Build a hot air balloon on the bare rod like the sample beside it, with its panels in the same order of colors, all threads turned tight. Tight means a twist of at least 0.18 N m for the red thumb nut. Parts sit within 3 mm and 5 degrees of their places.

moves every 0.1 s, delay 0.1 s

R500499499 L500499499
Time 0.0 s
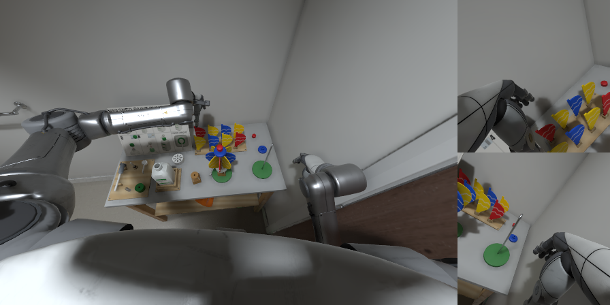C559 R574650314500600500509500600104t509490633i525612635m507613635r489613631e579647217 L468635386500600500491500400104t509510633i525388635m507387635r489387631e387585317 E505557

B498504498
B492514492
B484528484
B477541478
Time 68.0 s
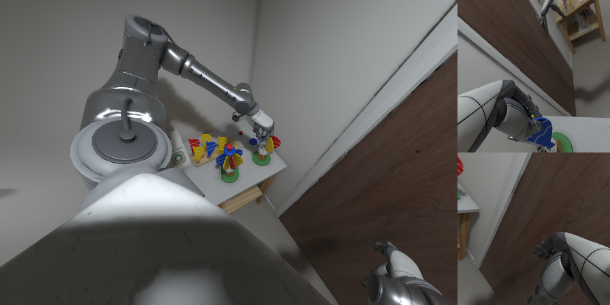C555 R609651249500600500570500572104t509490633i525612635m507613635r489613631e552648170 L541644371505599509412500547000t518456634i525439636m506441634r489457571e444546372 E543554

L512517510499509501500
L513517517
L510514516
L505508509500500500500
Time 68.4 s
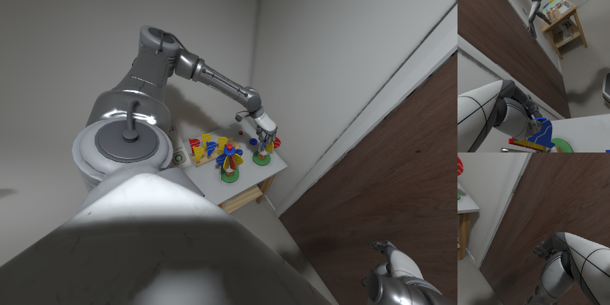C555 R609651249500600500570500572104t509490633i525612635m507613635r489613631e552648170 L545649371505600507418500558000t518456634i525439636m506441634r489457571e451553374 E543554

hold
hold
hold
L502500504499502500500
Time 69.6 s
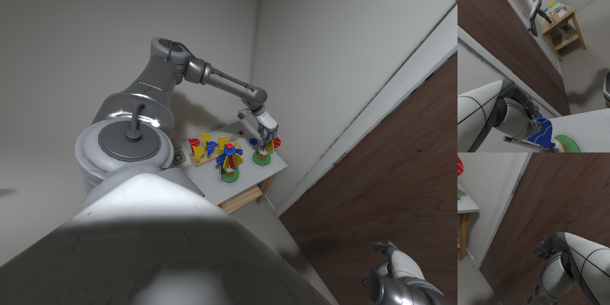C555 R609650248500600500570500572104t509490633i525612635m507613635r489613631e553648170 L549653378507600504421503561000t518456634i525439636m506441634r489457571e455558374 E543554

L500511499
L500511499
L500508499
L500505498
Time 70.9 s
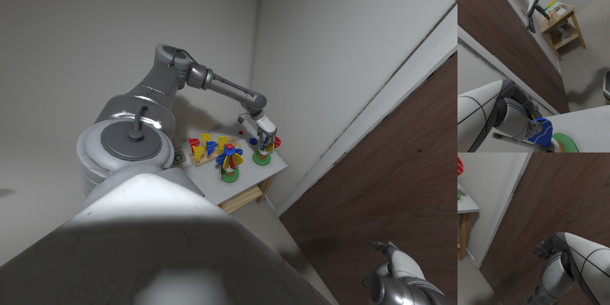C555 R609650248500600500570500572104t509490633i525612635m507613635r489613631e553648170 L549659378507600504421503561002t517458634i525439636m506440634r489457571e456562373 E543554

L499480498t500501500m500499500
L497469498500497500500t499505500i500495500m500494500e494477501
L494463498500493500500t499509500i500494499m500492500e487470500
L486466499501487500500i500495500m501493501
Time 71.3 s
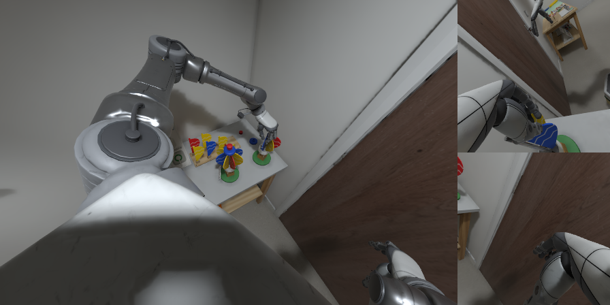C555 R609650248500600500570500572104t509490633i525612635m507613635r489613631e553648170 L548650378507600504419503558008t517460634i525435636m506437634r489457571e454557373 E543554

L478475499501483500500
L472489501502480500500m501499501
L469500501502479500500
L469505500501479500500e467501491
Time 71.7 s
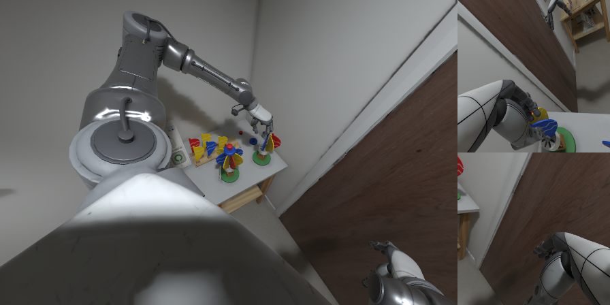C555 R609650249500600500570500572104t509490633i525612635m507613635r489613631e553648170 L539642379505600508407502537019t516467634i525431636m507432635r489457571e444544372 E543554

L469506498500478499500e455520487
L467507499501475499500
L466508500502473500500
L464508503503468500500
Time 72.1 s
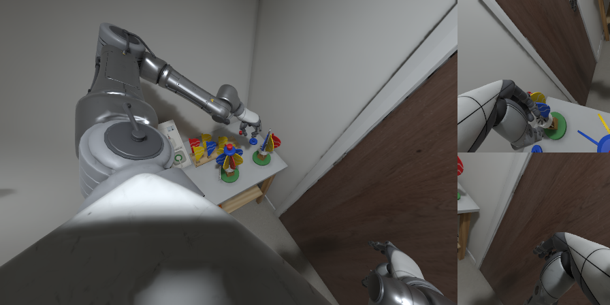C555 R609651248500600500570500572104t509490633i525612635m507613635r489613631e553648170 L526645379502599510400502505019t516467634i525431636m507432635r489457571e427549367 E543554

L460509503503463501500
L457509504503459501500
L456509504503458501500
L456510505503458502500e485511489
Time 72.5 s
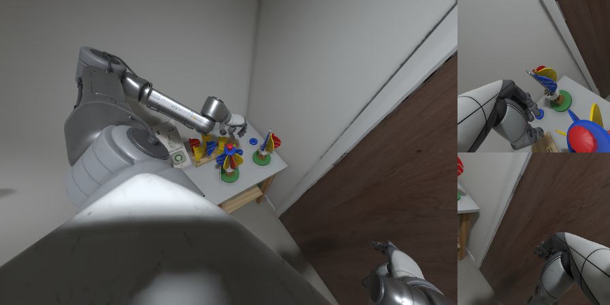C555 R610651249500600500570500572104t509490633i525612635m507613635r489613631e553648170 L510649381495599512411501455019t516467634i525431636m507432635r489457571e412559359 E543554

L457510505503459503500
L456510505502459504500
L455510504502458504500
L452511505501458504500
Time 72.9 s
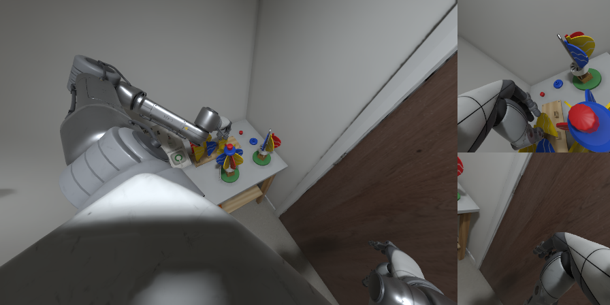C555 R610651249500600500570500572104t509490633i525612635m507613635r489613631e553648170 L492653383486599509449500414019t516467634i525431636m507432635r489457571e407563355 E543554

L451511505500458504500
L449512505500460504500e501506499
L449514505500462505500
L457522504499467504500
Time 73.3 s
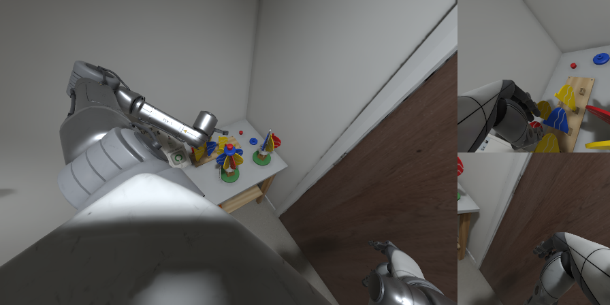C555 R610651249500600500570500572104t509490633i525612635m507613635r489613631e553648170 L472658386480598499504500400019t516467634i525431636m507432635r489457571e405565354 E543554

L469532502499472503500
L482536501499481503500
L492535500500489503500
L498531499
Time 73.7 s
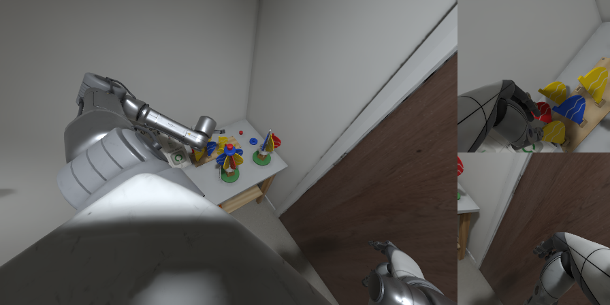C555 R610651249500600500570500572104t509490633i525612635m507613635r489613631e553648170 L461670387479597490537499407019t516467634i525431636m507432635r489457571e406573353 E543554

L499527498
L499517498500500500500
hold
hold
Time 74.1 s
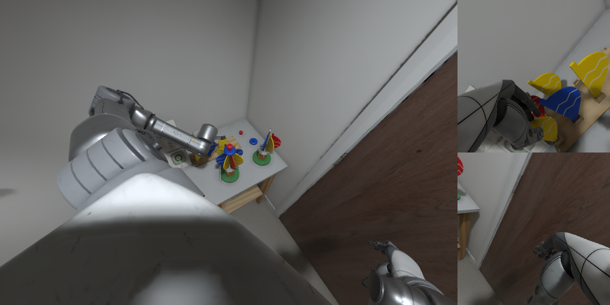C555 R610651249500600500570500572104t509490633i525612635m507613635r489613631e553648170 L461680387478597490539499408019t516467634i525431636m507432635r489457571e408582352 E543554

hold
Lt500496501i501504500m500504500
Lt501495501m500505499
Lt501494500i500505499m499505499
Lt502491499i499506499m499506499
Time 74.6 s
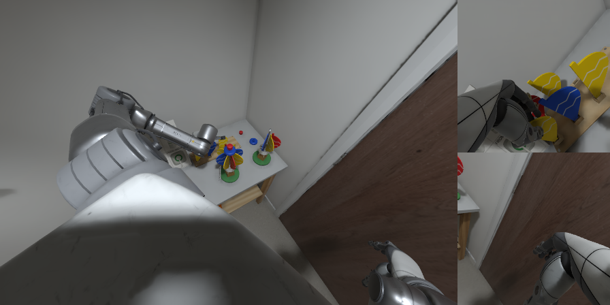C555 R610651249500600500570500572104t509490633i525612635m507613635r489613631e553648170 L461680387478597490539499408014t516464635i526434636m507435635r489457571e408582352 E543554

Lt502491499i499506499m499505499
Lt501493499i499505499m500505498
Lt501494499i499507498m500506498
Lt502491497i498507497m500506497
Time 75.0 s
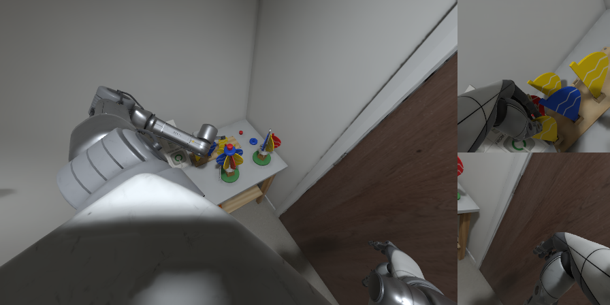C555 R610651249500600500570500572104t509490633i525612635m507613635r489613631e553648170 L461680387478597490539499408001t517457634i525440635m506441634r489457571e408582352 E543554

Lt502489496i498507497m500506497
Lt502488496i498507497m500507496
Lt503486495
Lt503484494
L500497499
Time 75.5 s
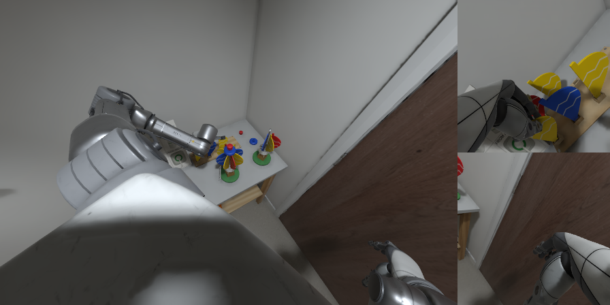C555 R610651249500600500570500572104t509490633i525612635m507613635r489613631e553648170 L461680387478597490539499408000t517457634i524440634m507442633r489457571e408582352 E543554

L500489499e500491503
L500479499e498484504
L500468500e496477504
L501461502e495473504
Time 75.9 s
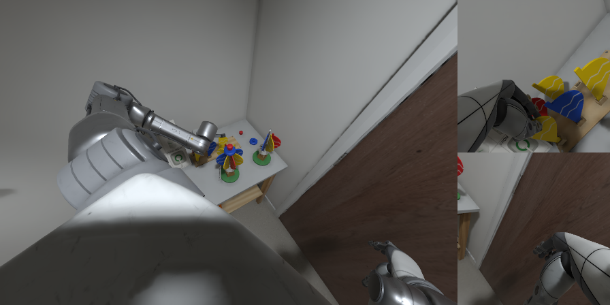C555 R610651249500600500570500572104t509490633i525612635m507613635r489613631e553648170 L461675387478597490539499408000t517456634i524440635m507442633r489457571e408579352 E543554

L502452512e496466505
L502446522e499462506
L503442532
L505444537
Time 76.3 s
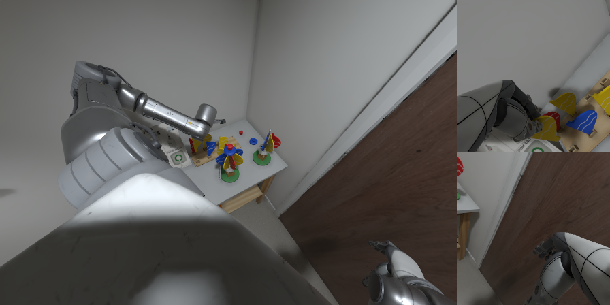C555 R610651249500600500570500572104t509490633i525612635m507613635r489613631e553648170 L462655394478597490539499408000t517456634i524440635m507442633r489457571e406566354 E543554

L507446540
L511447541
L520452538
L531458532501502500500
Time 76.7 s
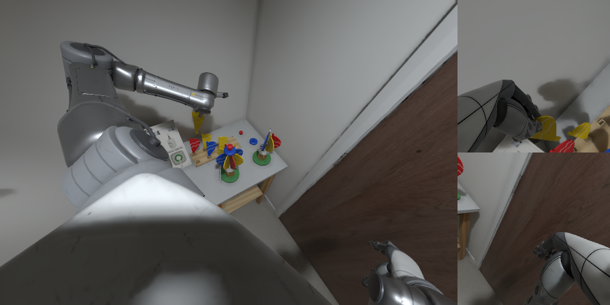C555 R610651249500600500570500572104t509490633i525612635m507613635r489613631e553648170 L464636408478597490539499408000t517456634i524440635m507442633r489457571e408554356 E543554

L542468523501514500500
L548476514501527500500
L546486506501535500500
L542492500501538499500e503496502
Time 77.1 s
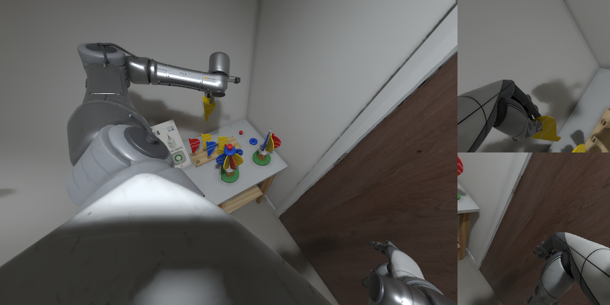C555 R609651248500600500570500572104t509490633i525612635m507613635r489613631e553648170 L482621419476597495516499401000t517456634i524440635m507442633r489457571e416556361 E543554

L537497496500540499500
L535498495500540499500
L533501493500540499500
L531501493500540498500
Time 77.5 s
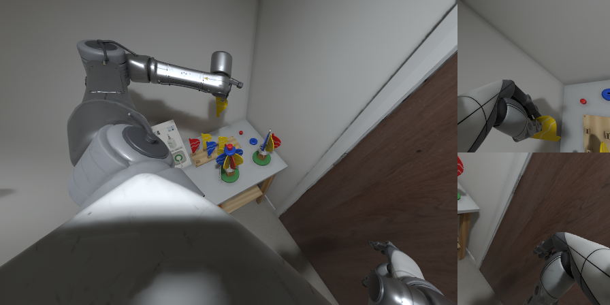C555 R609651249500600500570500572104t509490633i525612635m507613635r489613631e553648170 L498620420477597508462499408000t517456634i524440635m507442633r489457571e417555362 E543554

L529502491500540498500
L527503490500540499500
L526504488500540499500
L525505487499539499500
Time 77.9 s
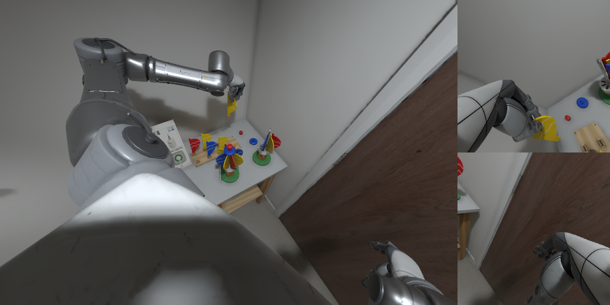C555 R610651249500600500570500572104t509490633i525612635m507613635r489613631e553648170 L509621417484597517423499436000t517456634i524440635m507442633r489457571e416553361 E543554

L524506485499539499500
L522508482499540499500
L518510480499540499500
L515511478499539499500
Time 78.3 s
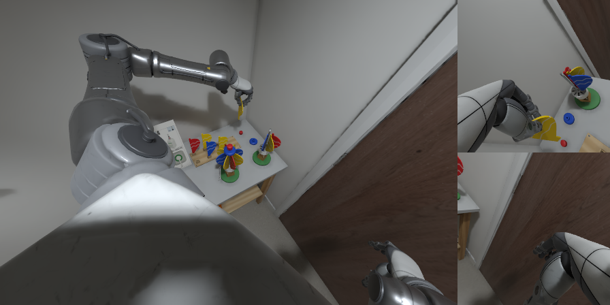C555 R610651249500600500570500572104t509490633i525612635m507613635r489613631e553648170 L519624412495597522401498487000t517456634i524440635m507442633r489457571e419552363 E543554

L512513474499539500500
L508514472499540500500
L505515470498540500500
L503516470498540500500e521520508
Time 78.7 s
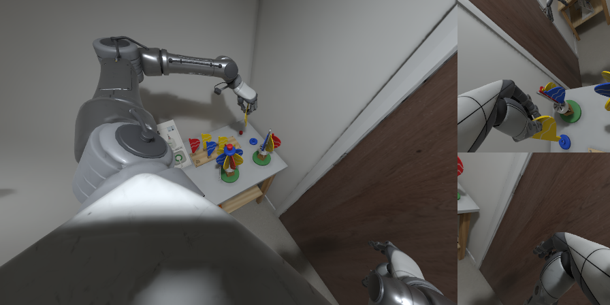C555 R609651249500600500570500572104t509490633i525612635m507613635r489613631e553648170 L525629404508597521409499541000t517456634i524440635m507442633r489457571e425555366 E543554

L503519469499539501500e523520508
L505521469499539501500e527523508
L510526470499539501500e535526509
L516528474499536501500e543528509
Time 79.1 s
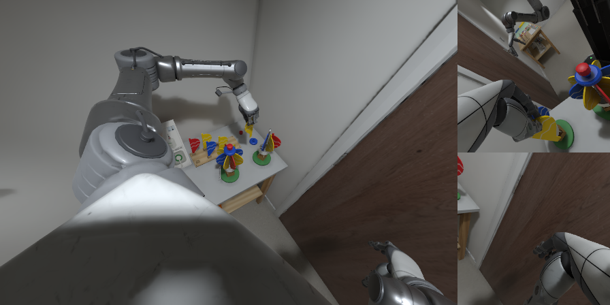C555 R609651248500600500570500572104t509490633i525612635m507613635r489613631e553648170 L527637390519598512450499586000t517456634i524440635m507442633r489457571e433562368 E543554

L522527484500528502500
L524524494500519502500
L523519501500509501500
L519515502
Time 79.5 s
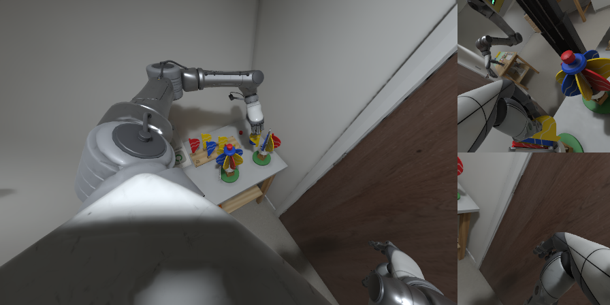C555 R609651248500600500570500572104t509490633i525612635m507613635r489613631e552648170 L535646385521598504481499598000t517456634i524440635m507442633r489457571e449572371 E543554

L511507501
L504502499501500500500
hold
L499499498
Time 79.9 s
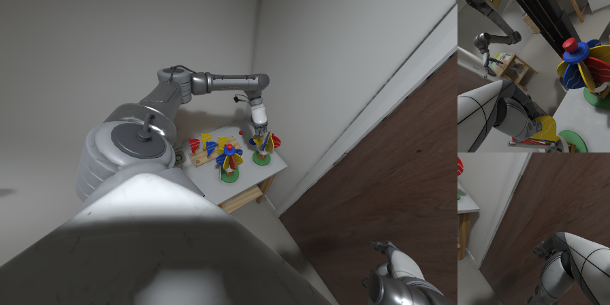C555 R609651248500600500570500572104t509490633i525612635m507613635r489613631e552648170 L540651386520598504484499599000t517456634i524440635m507442633r489457571e456576371 E543554

hold
hold
L504500500
L508500501501501501500
L509501501
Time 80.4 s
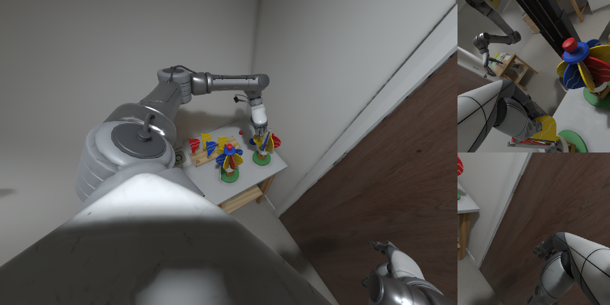C555 R609651248500600500570500572104t509490633i525612635m507613635r489613631e552648170 L540651386520598504484499599000t517456634i524440635m507442633r489457571e457576371 E543554

L507501501
L504502500501500500500
L501503499
L499505498
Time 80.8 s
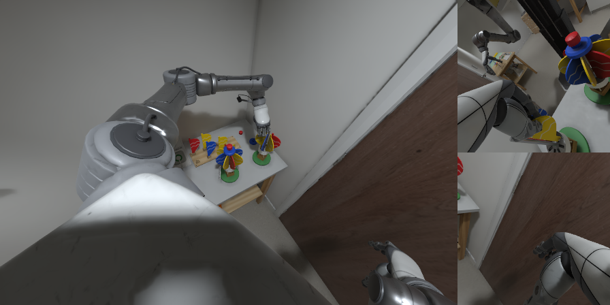C555 R609651248500600500570500572104t509490633i525612635m507613635r489613631e552648170 L543652387520598505485498599000t517456634i524440635m507442633r489457571e460577371 E543554

L499507498
L500509499
L500511499
L500510498
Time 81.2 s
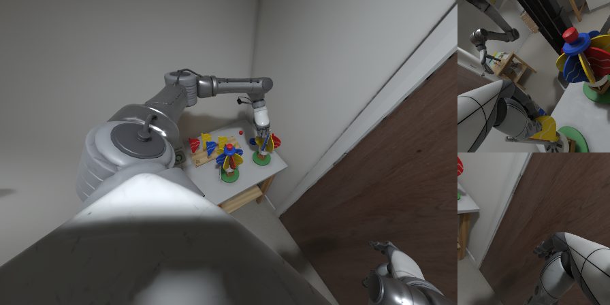C555 R609651248500600500570500572104t509490633i525612635m507613635r489613631e552648170 L544655387520598505485498599000t517456634i524440635m507442633r489457571e461579370 E543554

L500509498
L500505499
L500502499
hold
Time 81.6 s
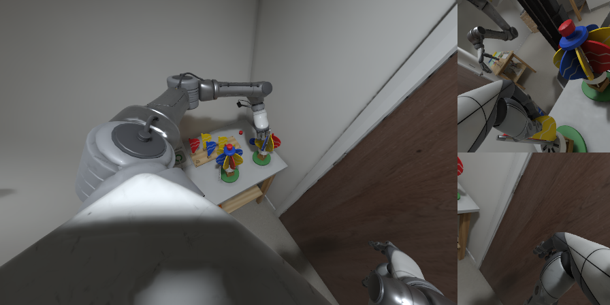C555 R609651248500600500570500572104t509490633i525612635m507613635r489613631e552648170 L544659387520598505485498599000t517456634i524440635m507442633r489457571e462581370 E543554

hold
hold
L500499497500497500500
L501499495500493500500
L501499493500489500500e491496501
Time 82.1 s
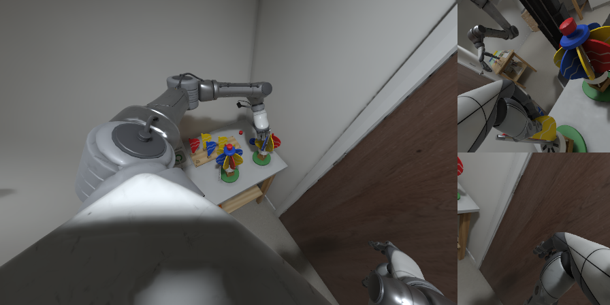C555 R609651248500600500570500572104t509490633i525612635m507613635r489613631e552648170 L544659387519598506482498598000t517456634i524440635m507442633r489457571e462581370 E543554

L502499492500486500500e487497500
L503498491500482500500e484498499
L504499489500478499500e481498499
L506499489500475499500e480497498
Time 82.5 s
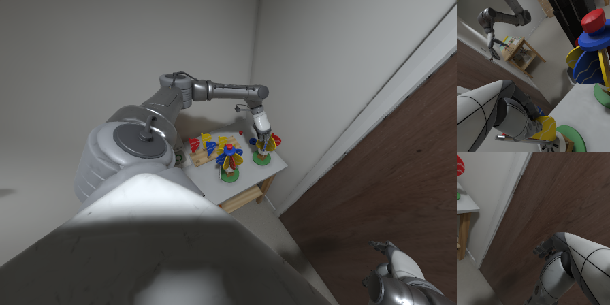C555 R609651248500600500570500572104t509490633i525612635m507613635r489613631e552648170 L545659384517598510461498592000t517456634i524440635m507442633r489457571e456580370 E543554

L507500488500472500500
L509498489500471500500
L511499489501471499500
L512499490501470499500
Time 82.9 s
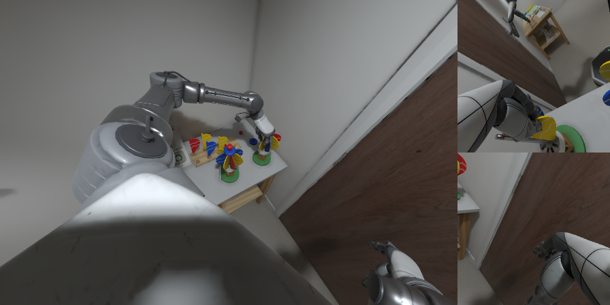C555 R609651248500600500570500572104t509490633i525612635m507613635r489613631e552648170 L548660381512598516429497570000t517456634i524440635m507442633r489457571e449579369 E543554

L513499490500470499500
L513498492500471499500
L514499494501471499500
L514500496501470499500
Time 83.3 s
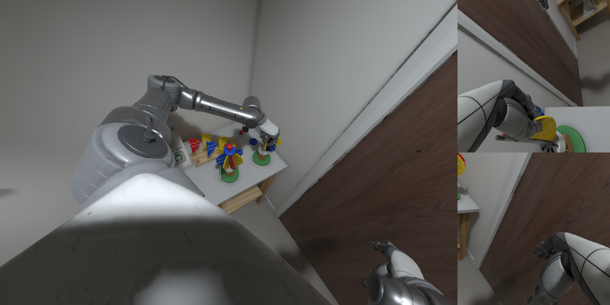C555 R609651249500600500570500572104t509490633i525612635m507613635r489613631e552648170 L553659378504598519407497536000t517456634i524440635m507442633r489457571e445581368 E543554

L515499497501470499500
L514499499501470499500
L514499501501471500500
L512499502501474500500
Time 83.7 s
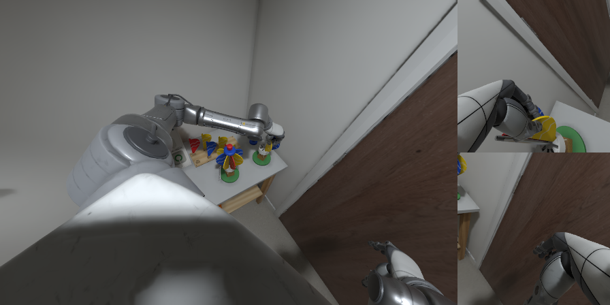C555 R609651249500600500570500572104t509490633i525612635m507613635r489613631e552648170 L558659377498598519400498500000t517456634i524440635m507442633r489457571e447595363 E543554

L511499502501477500500
L509499503501480500500
L506500503501484501500
L504499502501488501500
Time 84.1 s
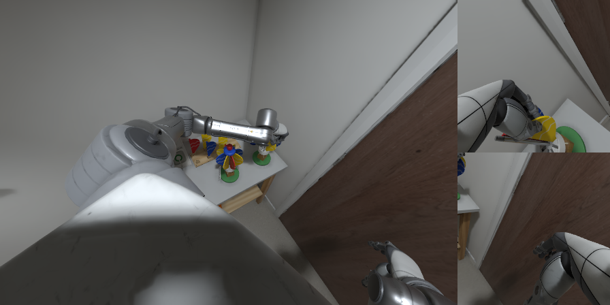C555 R609651249500600500570500572104t509490633i525612635m507613635r489613631e552648170 L562659378491598517407498464000t517456634i524440635m507442633r489457571e454605358 E543554

L503499501501492500500
L501499500501496500500
hold
hold
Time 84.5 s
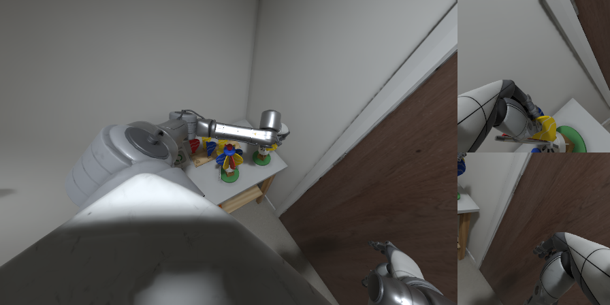C555 R609651249500600500570500572104t509490633i525612635m507613635r489613631e552648170 L563659379489598517411498455000t517456634i524440635m507442633r489457571e457608357 E543554

L500499499
Lt500498499i500505499m499503499
Lt500499500i500502500m500501500
L500498499t500500499i500499500m500499500
L500497498t500499500
